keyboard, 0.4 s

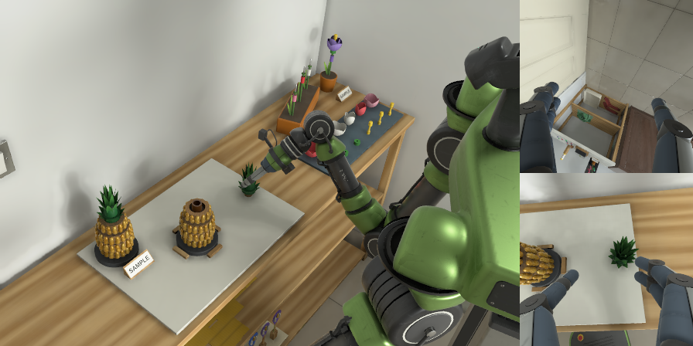R 62 1011 1127, -44 83 33, 60 1 80, 80, tips 0 -49 145, 12 48 147, -12 48 147. L -327 1082 293, -45 88 -16, 82 33 -47, 126, tips 0 75 145, 12 -74 147, -12 -74 147. Camera 1953, 5 67 75, 100 -7 0

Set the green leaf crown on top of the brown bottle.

R> d1 f18 w18
